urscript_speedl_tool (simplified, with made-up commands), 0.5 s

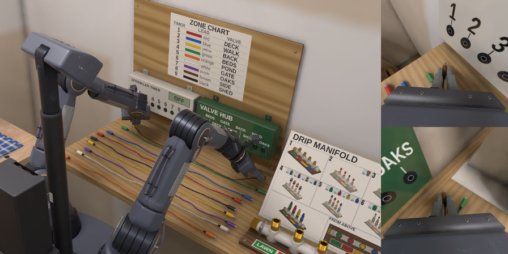R 321 987 1331, 70 71 10, 14 0 -99, 11. L -163 977 1660, -12 70 70, 98 0 18, 11. Base. Camera 1026, 4 52 86, 100 -7 0

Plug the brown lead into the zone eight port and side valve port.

right: speedl(in_tool([0.017, -0.052, -0.177, 0.44, 0.00, -0.44]), a=5)
right: rq_move(255)
left: speedl(in_tool([-0.007, 0.086, -0.197, -0.44, 0.00, 0.44]), a=5)
left: rq_move(255)
set_base([0.000, 0.000, 0.000])
